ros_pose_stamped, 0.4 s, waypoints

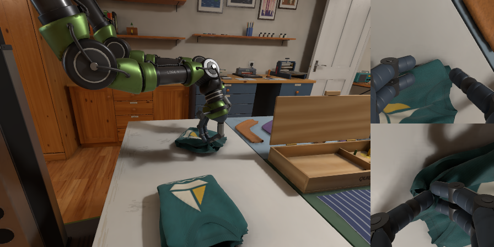R 553 -110 62, -7 14 -99, -49 86 16, 0, tips 0 -7 143, 12 7 145, -12 7 145. L 671 45 91, 14 -18 -97, 60 -77 23, 39, tips 0 29 145, 12 -28 147, -12 -28 146. Base. Camera 283 -655 362, 29 88 -37, 95 -30 3
right_pose: {position: {x: 0.5527, y: -0.1102, z: 0.0617}, orientation: {x: 0.254, y: -0.964, z: -0.076, w: 0.018}}
right_gripper: {position: 0.0000}
right_thumb: {thumb_x: 0.0000, thumb_y: -0.0073, thumb_z: 0.1429}
right_index: {index_x: 0.0115, index_y: 0.0072, index_z: 0.1447}
right_middle: {middle_x: -0.0115, middle_y: 0.0075, middle_z: 0.1451}
left_pose: {position: {x: 0.6711, y: 0.0447, z: 0.0912}, orientation: {x: 0.939, y: 0.322, z: 0.038, w: 0.111}}
left_gripper: {position: 0.0393}
left_thumb: {thumb_x: 0.0000, thumb_y: 0.0288, thumb_z: 0.1453}
left_index: {index_x: 0.0115, index_y: -0.0275, index_z: 0.1465}
left_middle: {middle_x: -0.0115, middle_y: -0.0277, middle_z: 0.1465}
base: {forward: 0.0000, left: 0.0000, turn_left: 0.000}

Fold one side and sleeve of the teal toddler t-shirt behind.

right_pose: {position: {x: 0.5486, y: -0.1063, z: 0.0852}, orientation: {x: 0.272, y: -0.959, z: -0.080, w: 0.023}}
right_gripper: {position: 0.0002}
right_thumb: {thumb_x: 0.0000, thumb_y: -0.0024, thumb_z: 0.1408}
right_index: {index_x: 0.0115, index_y: 0.0039, index_z: 0.1437}
right_middle: {middle_x: -0.0115, middle_y: 0.0028, middle_z: 0.1432}
left_pose: {position: {x: 0.6793, y: 0.0483, z: 0.0954}, orientation: {x: 0.941, y: 0.322, z: 0.036, w: 0.102}}
left_gripper: {position: 0.0395}
left_thumb: {thumb_x: 0.0000, thumb_y: 0.0289, thumb_z: 0.1452}
left_index: {index_x: 0.0115, index_y: -0.0280, index_z: 0.1465}
left_middle: {middle_x: -0.0115, middle_y: -0.0279, middle_z: 0.1464}
